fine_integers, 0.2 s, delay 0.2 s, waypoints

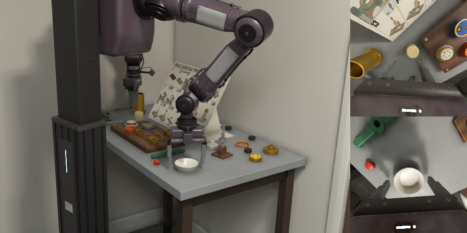R 139 -272 34, 0 -1 -100, 75 -67 1, 104. L 385 282 92, 0 0 -100, -85 -52 0, 58. Base. Camera -944 -1235 630, 70 66 -29, 69 -72 2
13922,-27202,3419,28610,12797,-37,10378,38465,28179,9237,27365,-15396,-22,5776,0,0,0

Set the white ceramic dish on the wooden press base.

13863,-27207,2786,28718,12843,88,10378,38404,28168,9276,27367,-15394,-16,5775,-56,10,0
